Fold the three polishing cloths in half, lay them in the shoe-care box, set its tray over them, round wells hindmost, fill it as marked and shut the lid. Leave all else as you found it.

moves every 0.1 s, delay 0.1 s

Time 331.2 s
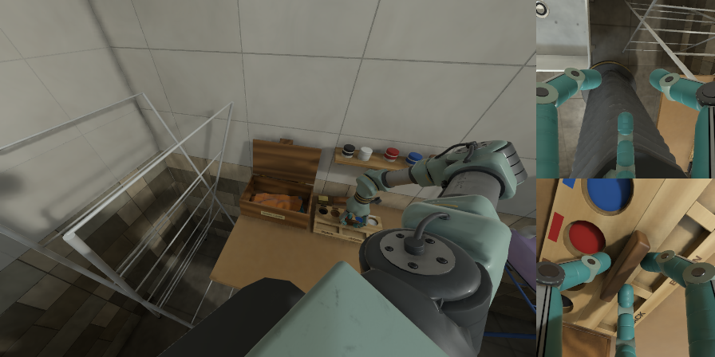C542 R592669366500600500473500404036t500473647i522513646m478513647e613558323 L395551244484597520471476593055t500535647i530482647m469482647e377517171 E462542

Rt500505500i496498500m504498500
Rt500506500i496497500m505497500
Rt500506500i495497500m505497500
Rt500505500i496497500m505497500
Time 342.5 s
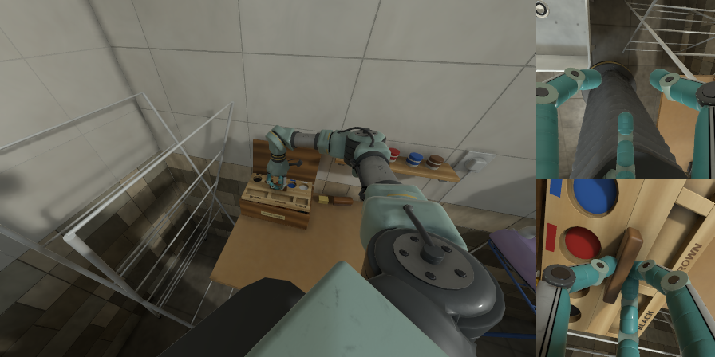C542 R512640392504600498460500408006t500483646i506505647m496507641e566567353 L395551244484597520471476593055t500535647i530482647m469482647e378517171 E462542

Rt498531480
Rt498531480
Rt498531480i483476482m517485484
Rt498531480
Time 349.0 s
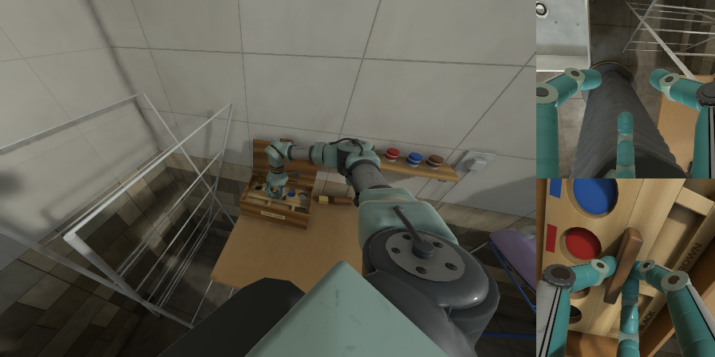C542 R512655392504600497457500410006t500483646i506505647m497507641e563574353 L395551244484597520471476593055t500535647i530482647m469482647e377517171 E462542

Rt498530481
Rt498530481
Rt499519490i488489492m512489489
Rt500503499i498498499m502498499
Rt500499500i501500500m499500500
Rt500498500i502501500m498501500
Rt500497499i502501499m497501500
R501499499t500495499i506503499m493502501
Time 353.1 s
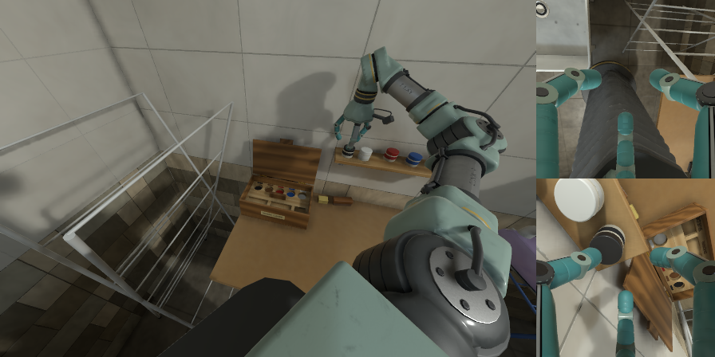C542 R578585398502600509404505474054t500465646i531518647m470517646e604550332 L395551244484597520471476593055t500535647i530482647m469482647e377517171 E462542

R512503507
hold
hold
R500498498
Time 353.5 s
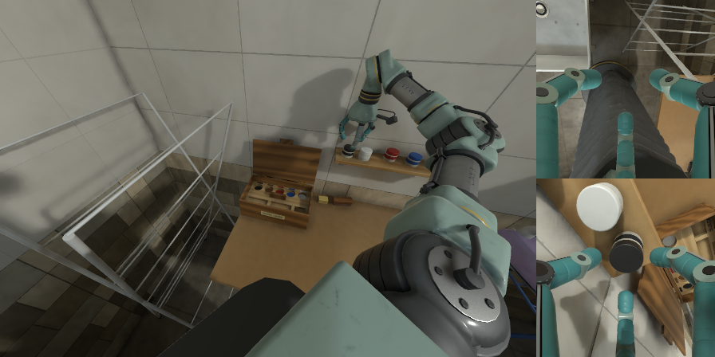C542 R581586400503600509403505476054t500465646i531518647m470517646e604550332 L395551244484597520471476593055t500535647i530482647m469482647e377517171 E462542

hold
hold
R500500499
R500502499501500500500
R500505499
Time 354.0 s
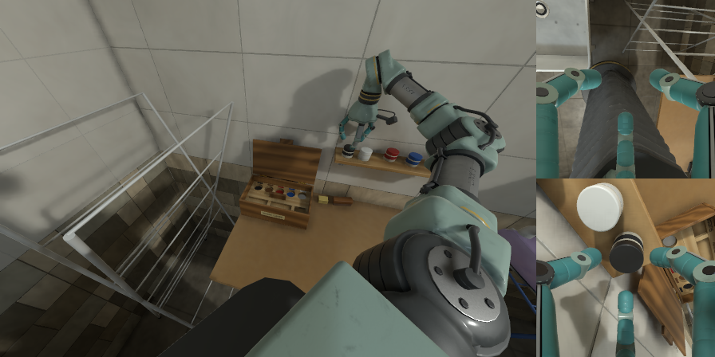C542 R581587400503600510403505476054t500465646i531518647m470517646e604550332 L395551244484597520471476593055t500535647i530482647m469482647e377517171 E462542

R500507499
R500510499
R500511498501501500500
R500511498
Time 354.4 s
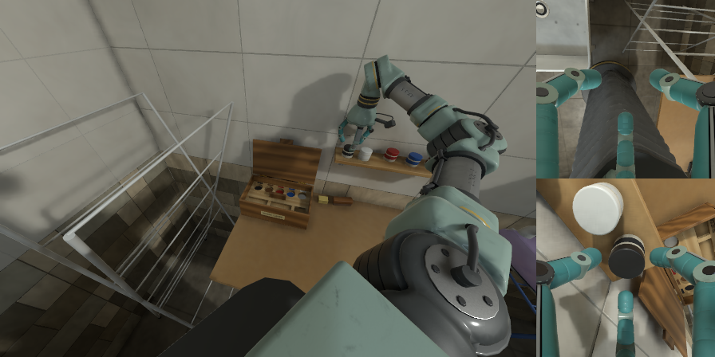C542 R581591400503599510403505476054t500465646i531518647m470517646e605551331 L395551244484597520471476593055t500535647i530482647m469482647e377517171 E462542

R500509498
R500507499500500500500
R500505498
hold
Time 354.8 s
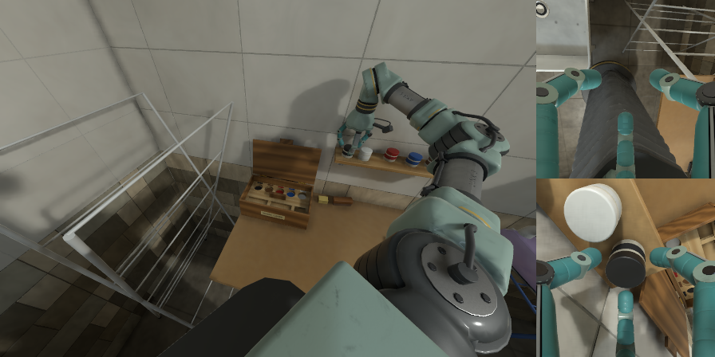C542 R581594400503599511403505476054t500465646i531518647m470517646e606552331 L395551244484597520471476593055t500535647i530482647m469482647e377517171 E462542

hold
hold
Rt500503500i496498500m503498500
Rt500504500i496497500m504498500
Rt500504500i496497500m504498500
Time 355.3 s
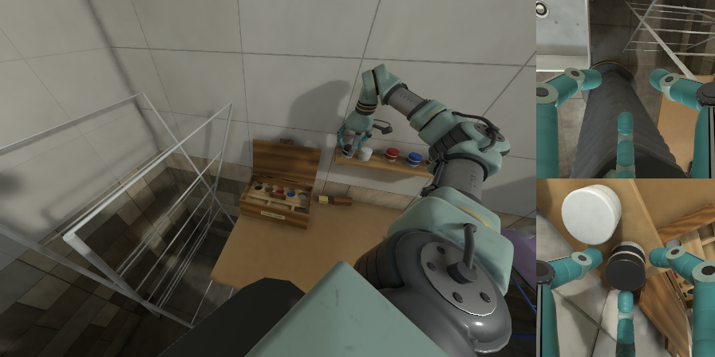C542 R581594400503599510403505476049t500467646i528516647m472516646e606552331 L395551244484597520471476593055t500535647i530482647m469482647e377517171 E462542

Rt500504500i496497500m504498500
Rt500504500i496498500m504498500
Rt500504500i495498500m504498500
Rt500504500i495498500m504498500
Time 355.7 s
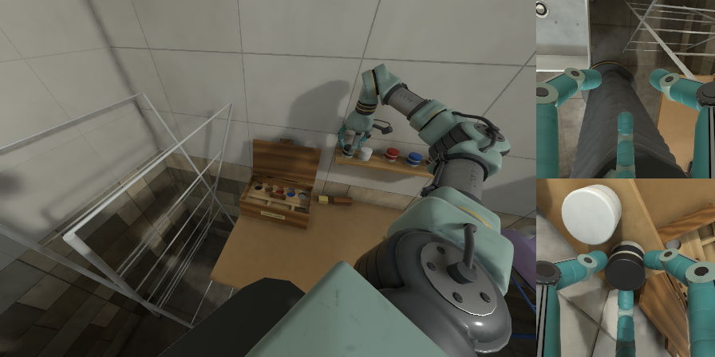C542 R581594400503599510403505476039t500472646i523514647m476514647e606552331 L395551244484597520471476593055t500535647i530482647m469482647e377517171 E462542

Rt500504500i499500500m500499500
Rt500502499i496498498m504498498
Rt500506498i491494496m510495496
Rt500509496i486491493m515492493
Rt500510496i486492494m514492494
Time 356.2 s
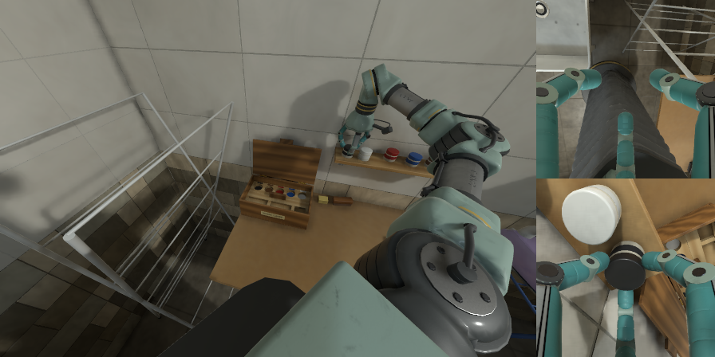C542 R581594400503599510403505476037t500473646i523513646m477513646e606552331 L395551244484597520471476593055t500535647i530482647m469482647e377517171 E462542

hold
hold
hold
Rm512492495
hold
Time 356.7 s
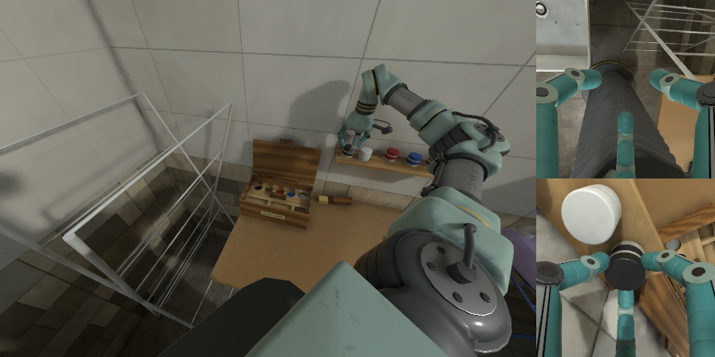C542 R581594400503599510403505476036t500474646i522512646m477513646e606552331 L395551244484597520471476593055t500535647i530482647m469482647e377517171 E462542

hold
R499491497
R497485496
R489484494500501500500
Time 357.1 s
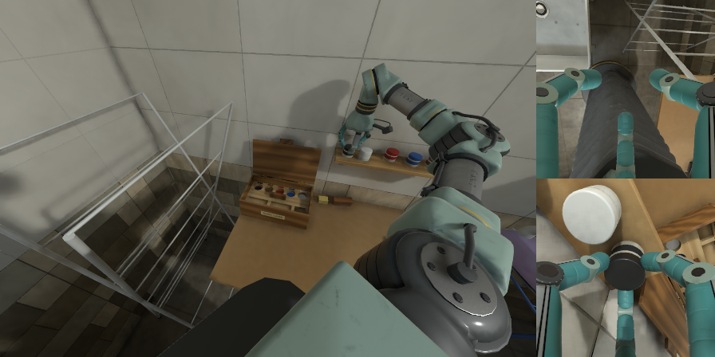C542 R581592400503599511403505476036t500474646i522513646m477513646e606552331 L395551244484597520471476593055t500535647i530482647m469482647e377517171 E462542

R479489491500502500500
R464494488500504500500
R452497488500505500500
R447502490499505500500
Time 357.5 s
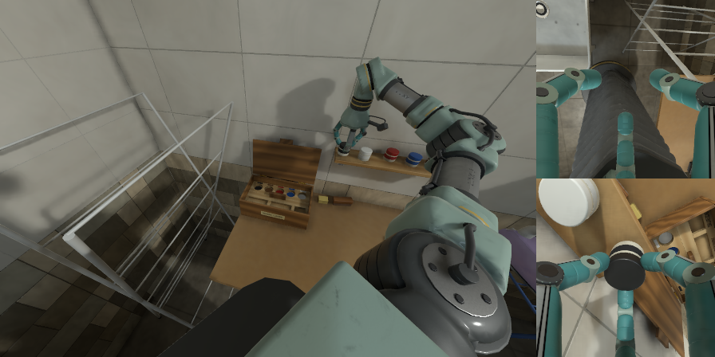C542 R570590397503599510402505480036t500474646i522513646m477513646e603551333 L395551244484597520471476593055t500535647i530482647m469482647e377517171 E462542

R450508493499505500500
R454517496500505500500e480500516
R457525497500505500500e480502516
R458532499500505500500e479505516
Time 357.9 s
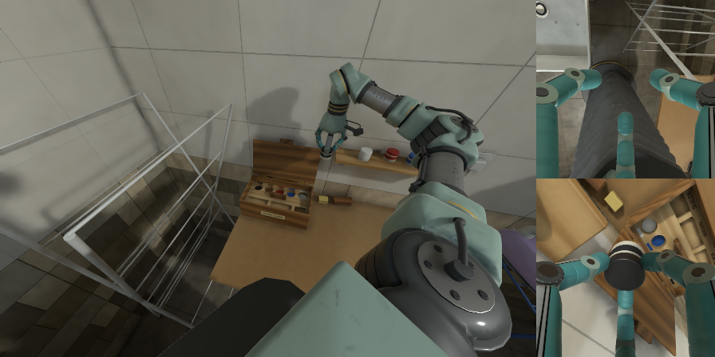C542 R554596396505599510401506486036t500474646i522513646m477513646e597551338 L395551244484597520471476593055t500535647i530482647m469482647e377517171 E462542

R458535501500505501500e476509518
R458536504500505501500e472510519
R459534506500505501500
R459531508500505500500
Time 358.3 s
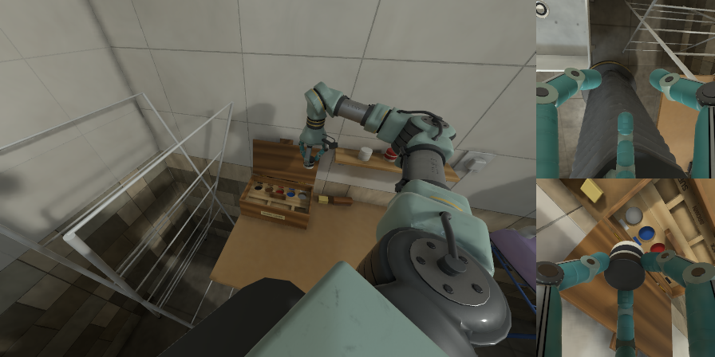C542 R539608397505600509400505492036t500474646i522513646m477513646e588554344 L395551244484597520471476593055t500535647i530482647m469482647e377517171 E462542

R459528509501505500500
R458526510501505500500
R458526511501505500500
R457526511501505500500
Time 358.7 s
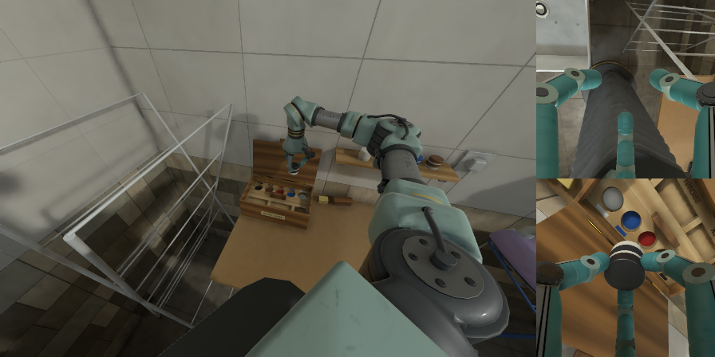C542 R525619401506599509400506498036t500474646i522513646m477513646e576559351 L395551244484597520471476593055t500535647i530482647m469482647e377517171 E462542

R458526511501505500500
R458526511500505501500
R458526511500505501500
R456526512500505500500
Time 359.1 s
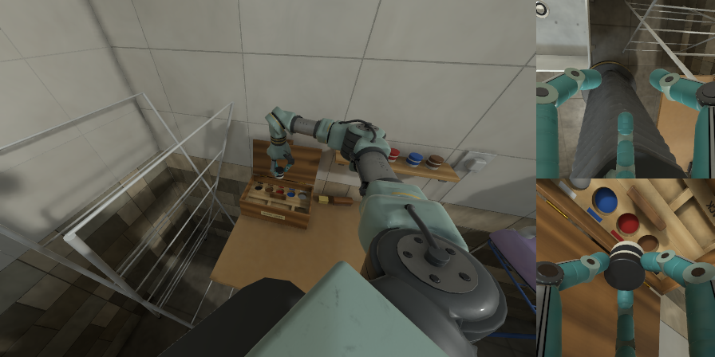C542 R510628405506600508400505505036t500474646i522513646m477513646e560564355 L395551244484597520471476593055t500535647i530482647m469482647e378517171 E462542

R455526512501504500500
R455525513501503500500t500510496i488492494m513494495
R457526512501503500500
R468527509
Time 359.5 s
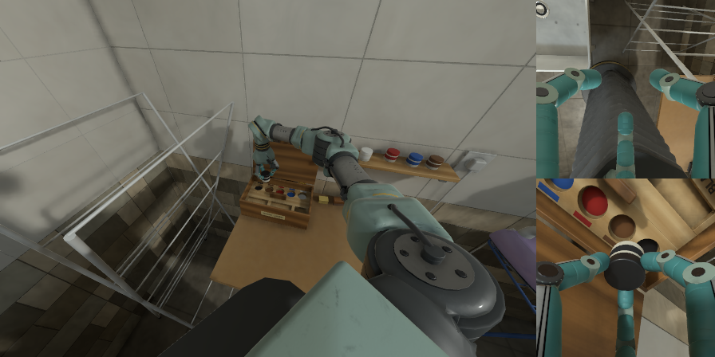C542 R494638410507599508401506509036t500474646i522512646m478514646e540570356 L395551244484597520471476593055t500535647i530482647m469482647e378517171 E462542

R480527505
R492525502
R497521500
R500512500
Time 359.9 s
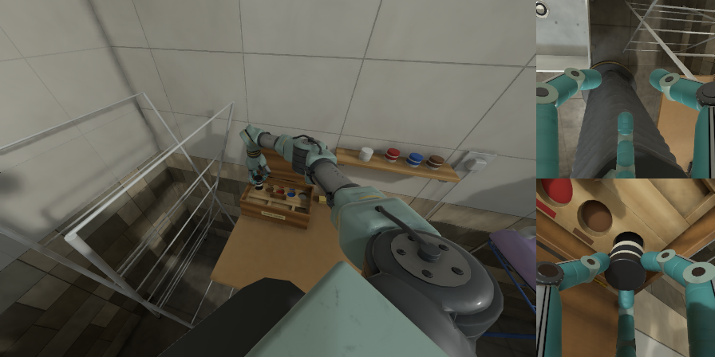C542 R489647412507599508401506510036t500474646i522512646m478514646e531574354 L395551244484597520471476593055t500535647i530482647m469482647e378517171 E462542

R501505499
Ri487492494m512492495
hold
hold
hold
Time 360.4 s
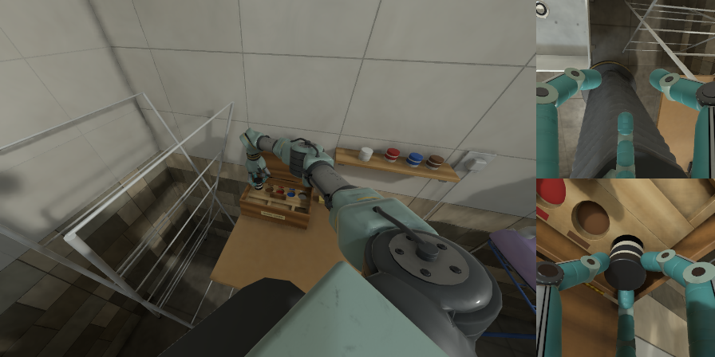C542 R489649412507599508401506510036t500474646i522512646m477513646e529576354 L395551244484597520471476593055t500535647i530482647m469482647e378517171 E462542

hold
R502498499
hold
R502498499
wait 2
R501499498
R501500498
R502502498
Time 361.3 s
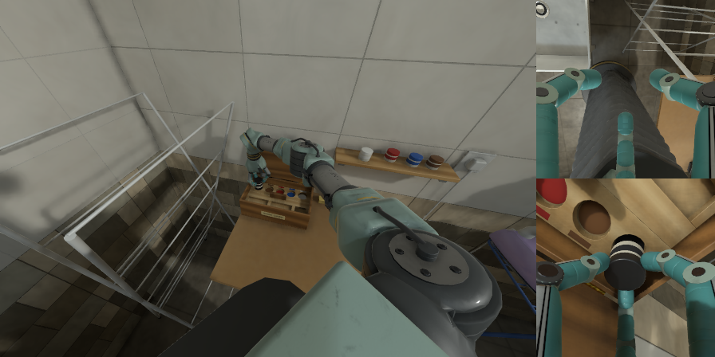C542 R489649412507599508401506510036t500474646i522512646m477513646e530576354 L395551244484597520471476593055t500535647i530482647m469482647e378517171 E462542

R502503498i486493494
R501504498
R501504498
R501504498
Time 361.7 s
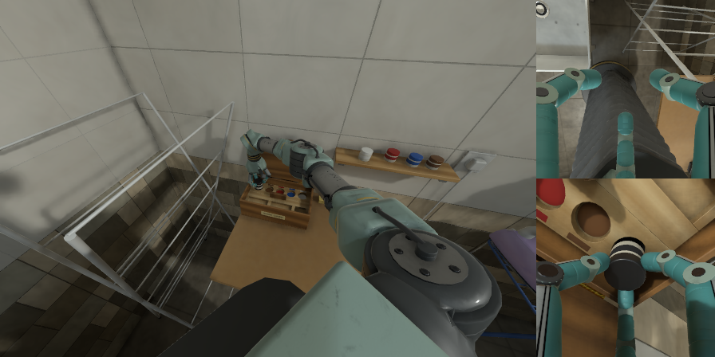C542 R489651412507599508401506510036t500474646i522513646m477513646e529577353 L395551244484597520471476593055t500535647i530482647m469482647e378517171 E462542

R501504498
R501504498
R501504498
R501504498
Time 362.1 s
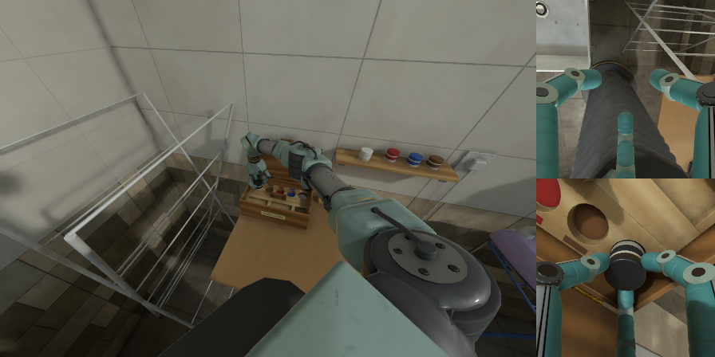C542 R489653412507599508401506510036t500474646i522513646m477513646e528578353 L395551244484597520471476593055t500535647i530482647m469482647e378517171 E462542

R501503498
hold
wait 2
Rt500505498i493496498m506496498
Rt500499500i499500500m501500500
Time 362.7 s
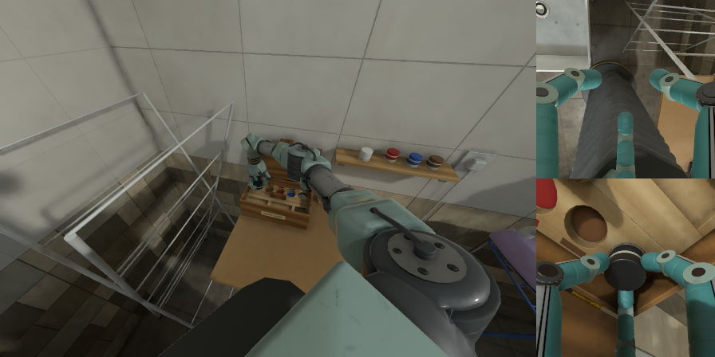C542 R489654412507599508401506510036t500474646i522513646m477513646e528579353 L395551244484597520471476593055t500535647i530482647m469482647e378517171 E462542

Rt500499500i501501500m499501500
Rt500499500i502501500m499501500
R501499499t500499500
hold
hold
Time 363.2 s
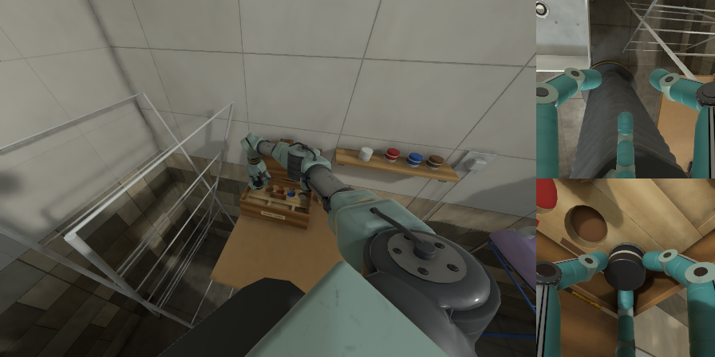C542 R489654412507599508401506510040t500472646i524514646m475514646e528579353 L395551244484597520471476593055t500535647i530482647m469482647e378517171 E462542

hold
R501492498
R502485497t500499500i501501500m498501500
R504474496
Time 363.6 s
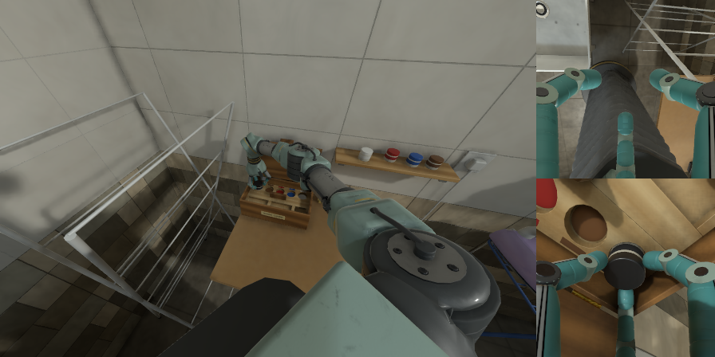C542 R489653412507599508401506510041t500471646i524514647m475514646e529578353 L395551244484597520471476593055t500535647i530482647m469482647e378517171 E462542

R508467494t500497500i504502500m497502500
R514461492t500497500
R521458490500499500500m498501500
R526458488500498501500
